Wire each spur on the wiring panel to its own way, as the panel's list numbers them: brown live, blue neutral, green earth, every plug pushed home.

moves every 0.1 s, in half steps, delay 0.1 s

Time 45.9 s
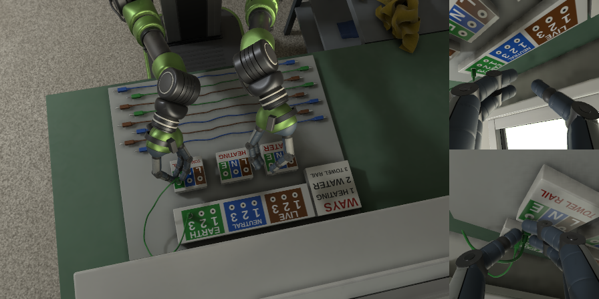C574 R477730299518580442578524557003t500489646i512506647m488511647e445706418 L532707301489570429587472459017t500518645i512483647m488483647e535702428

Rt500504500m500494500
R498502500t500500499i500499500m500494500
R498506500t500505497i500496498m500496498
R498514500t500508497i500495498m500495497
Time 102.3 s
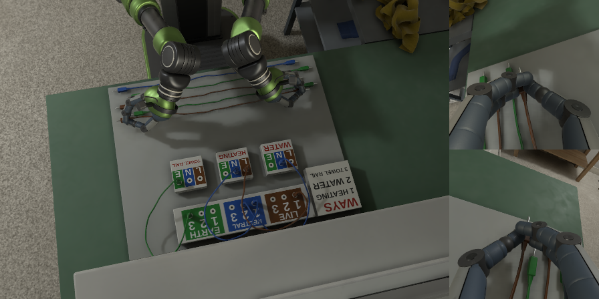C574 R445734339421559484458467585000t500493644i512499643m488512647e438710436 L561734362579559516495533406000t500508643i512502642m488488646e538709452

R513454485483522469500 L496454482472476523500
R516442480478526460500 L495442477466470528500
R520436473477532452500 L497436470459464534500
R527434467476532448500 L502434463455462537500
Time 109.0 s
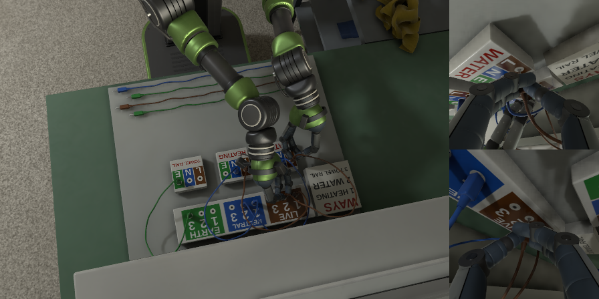C574 R545731288547579459541522589000t500493644i512495641m488511646e473685394 L556731314489578438586477455000t500507644i512505641m488489646e542707441

R500518502500500502500 L498516499
R501524504 L498522500
R499530502 L498528500
R500532500 L500532500
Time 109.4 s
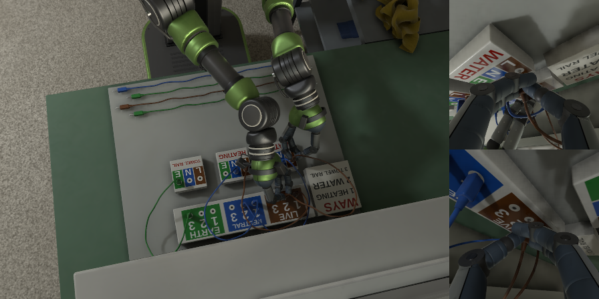C574 R545732288546579459541522588000t500493643i512494640m488511646e473684394 L555732314489578438586477455000t500507643i512506641m488489646e542707441

R498536500 L500534500
R496540501 L502534500
R496540499t500532476m500469483 L501534498t500468476m500531483
L503532497
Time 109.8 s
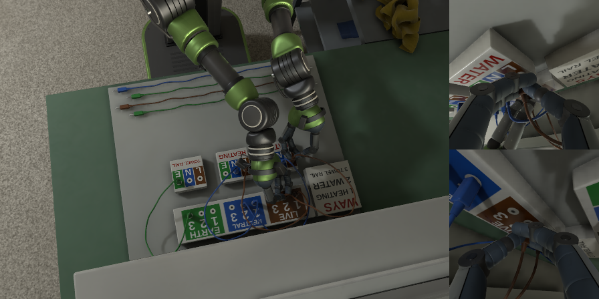C574 R545734288547578458541522588000t500494643i512494640m488511646e474683393 L556733314488577437586476455000t500506643i512506641m488489645e543707442

R498520499 L501518498
R499508502 L500508500
R499506504t500529479m500467482 L500506502
hold
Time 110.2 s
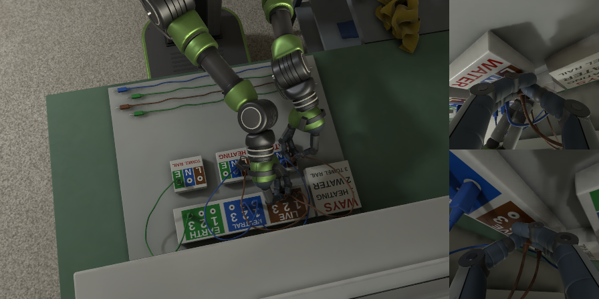C574 R545734287547578459541522588000t500496641i512494640m488513647e474684393 L556734314488577437586477455000t500505642i512506640m488488646e543707441

L499506502t500471479
hold
hold
R497502503t500523485i500489493m500474487 L499502502t500477485i500511492m500526487
R497498503t500508496i500496498m500490497 L497498503t500492496i500504498m500509497
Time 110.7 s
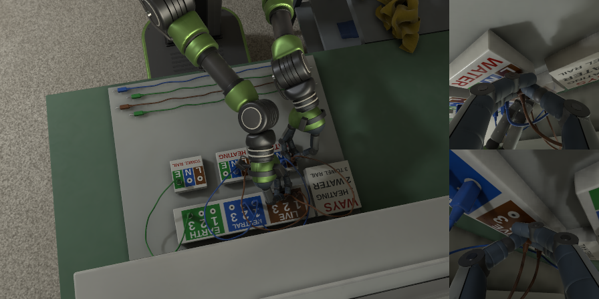C574 R545734288546579459541522589000t500495641i512494640m488513647e474684393 L556734314488578438586477455000t500505642i512506640m488487647e543707441

Rt500499500i500501500m500501500 Lt500501500i500499500m500499500
R497496503t500498500i500502500m500502500 L497496505t500502500i500498500m500498500
R497494505t500500499i500502500 L497494507t500500499m500498500
R496490507t500503499i500499500m500499500 L497490507t500497499i500501500m500501500
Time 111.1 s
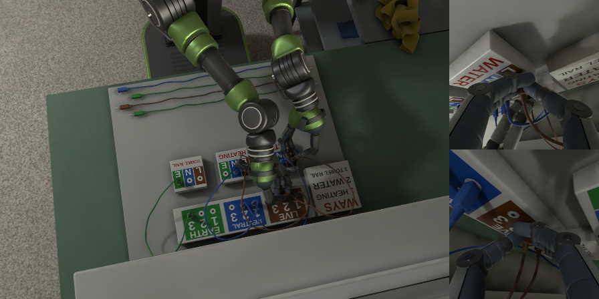C574 R545734288546579460541522589000t500492642i512496640m488516647e473684394 L556734314488578439586477455000t500508642i512504640m488485647e542707442

R492486510t500498500i500505501m500503499 L498486511t500502500i500493501m500497499
R490480510t500494502i500515504 L499480513t500506501i500485504m500496499
R486472511t500492502i500517505m500503499 L502474516t500508502i500483505m500497499
R482462512t500492502i500516505m500499500 L504464519t500507502i500486505m500501500
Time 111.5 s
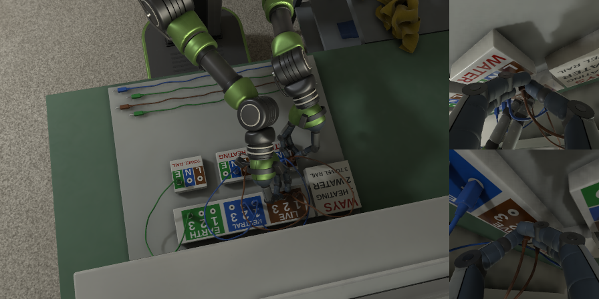C574 R544731289546579459541522589008t500488644i512507643m488518646e472686395 L556731316488578438586477455009t500513643i512492644m488482646e542707443

R475446514501498504500m500499500 L509450522501502498500t500505502i500492503
R463432517500498508500t500498501 L515434527505502495500
R446418523502494516500t500499501i500502501 L522420534510506490500i500498501
R427416531502492526500 L528414541515510484500
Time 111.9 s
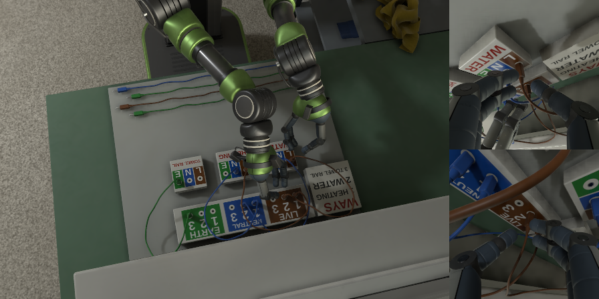C574 R539722291543581460539523589016t500483645i512516646m488517647e469689398 L558722319489580440585476453016t500517645i512485646m488484646e543708443

R402426545505488538500 L532422550521514477500i500499500
R380442558507486550500 L532436558530520469500
R360460571509484557500 L532456567537524463500
R348470580510482563500 L533468572542528458500
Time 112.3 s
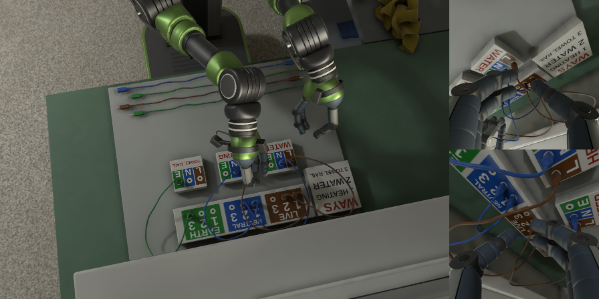C574 R522712299526590465527528592017t500483645i512516647m488517647e464694402 L563712328497588452577472442016t500517645i512484646m488484646e544707441

R343478584511480567500 L534476574545528455500
R341484586512478569500 L532482577545530455500
R347492585514478569500 L530486575545530455500
R355500585516476568500 L527490574545532455500
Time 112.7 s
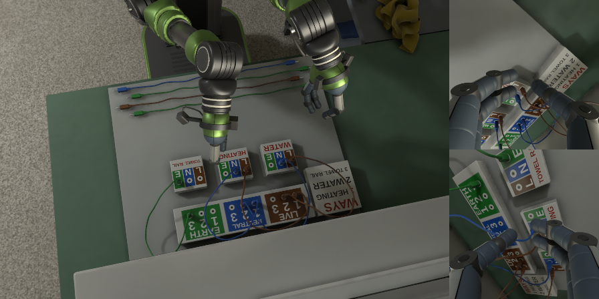C574 R500709310500596471509529595017t500483645i512516647m488517647e459698407 L568709338511595471561470427016t500517645i512484646m488484646e544707441

R369512584520474567500 L520500569547532454500
R382524583522474567500 L511510567547532456500
R394534582525472566500 L500524564548534458500
R402542582527472566500 L493532559548534458500
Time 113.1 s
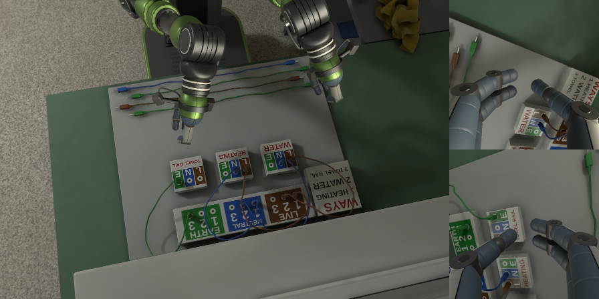C574 R477712325466592479484517597017t500483645i512516647m488517647e451705418 L572710351534594493538480410016t500517645i512484646m488484646e542708443

R406544581529470563500 L491538558546536459500
R408548581529470563500 L488540556546536461500
R409548578528472561500 L486542557548536460500
R415552575528472559500 L486544557548536460500
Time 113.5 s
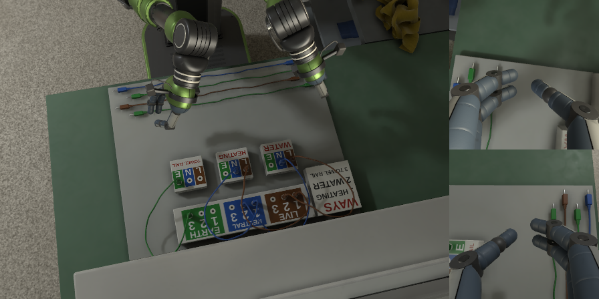C574 R464718336443581484468496595017t500483645i512516647m488517647e446707425 L571715359551586506520495402016t500517645i512484646m488484646e541709448

R429556564524476552500 L488544554547534463500
R446562549522478542500 L487548552543532465500
R466562530515484531500 L490554543538528469500
R481558517513488522500 L493560532533524474500
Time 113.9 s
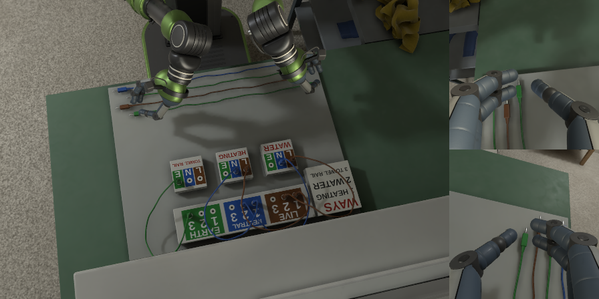C574 R452728346424563485460473587017t500483645i512516647m488517647e438710437 L569723368571569515501520402016t500517645i512484646m488484646e540710458

R492544508507492515500 L496562519524520480500
R497528505 L496556511518514488500
L499542506510508491500
L499526502
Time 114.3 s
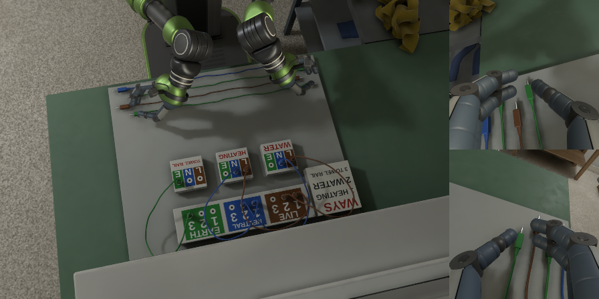C574 R451734347420559484459467585017t500483645i512516647m488517647e437710439 L569732370578560516495532405016t500517645i512484646m488484646e540710462

L499514502
L499506502502502500500
hold
hold
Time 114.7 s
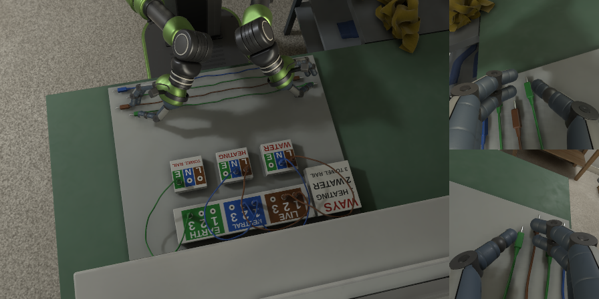C574 R451734347421559484459467585017t500483645i512516647m488517647e437710439 L569734371579559516494533406016t500517645i512484646m488484646e540710462

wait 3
R500500502
hold
hold
R500514500 L500512500498498500500
R500528500 L501526498498496500500
R500534500 L502534500
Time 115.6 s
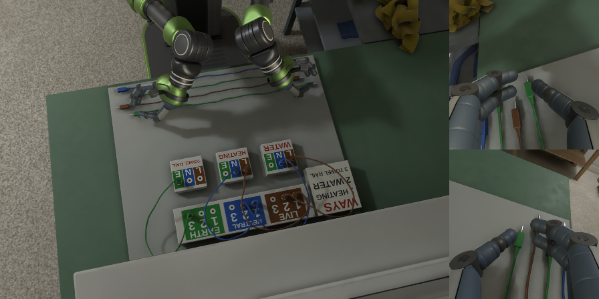C574 R451735347421559484459467585017t500483645i512516647m488517647e437710439 L569735370579559516494533406016t500517645i512484646m488484646e540710462

R500532500 L502532500
R500526500 L500526502
R500522502 L500520502
R500514502 L499514502
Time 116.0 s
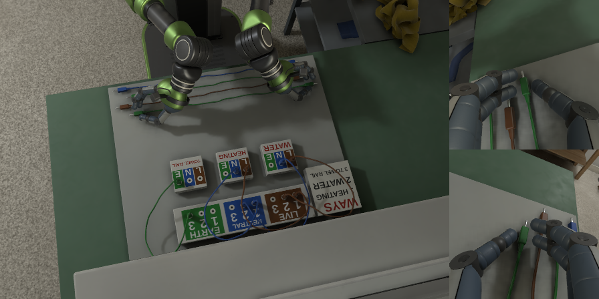C574 R452740347420559484459467585017t500483645i512516647m488517647e437710439 L569740370579559517496532406016t500517645i512484646m488484646e541710462

R500510502 L499510502
hold
hold
Rt500503501i500496500m500496500 Lt500497501i500504500m500504500
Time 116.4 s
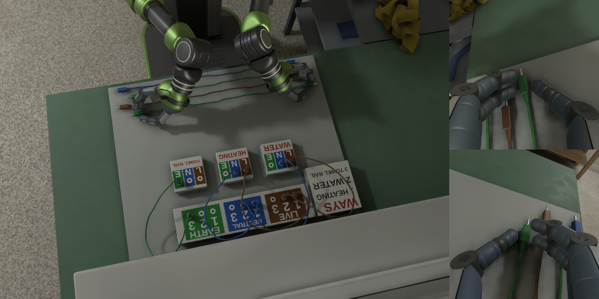C574 R452741346420558484459468585016t500484645i512516647m488517647e437710439 L569741370579559516496532405016t500517645i512484646m488484646e540710462

R499506504t500503501i500495500m500495500 Lt500497501i500505500
Rt500504500i500495500m500495500 Lt500496500i500505500m500504500
Rt500505500i500495500m500495500 Lt500495500i500505500m500505500
Rt500505500i500495500m500495500 Lt500495500i500505500
